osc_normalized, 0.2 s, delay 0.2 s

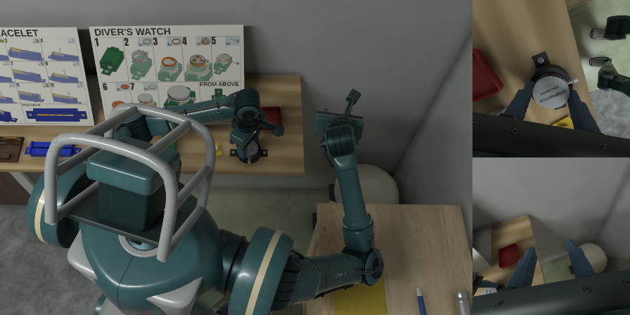R 541 -233 1050, 75 16 -64, 20 -98 -1, 46. L 462 -23 890, 0 0 -100, -97 24 0, 53. Base. Camera -189 -284 2088, 44 20 -87, 37 -93 -3

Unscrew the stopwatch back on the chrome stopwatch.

[0.000, 0.000, 0.000, 0.000, 0.000, 0.000, 0.16, 0.000, 0.000, 0.000, 0.000, 0.001, 0.038, -0.23, 0.000, 0.000, 0.000]
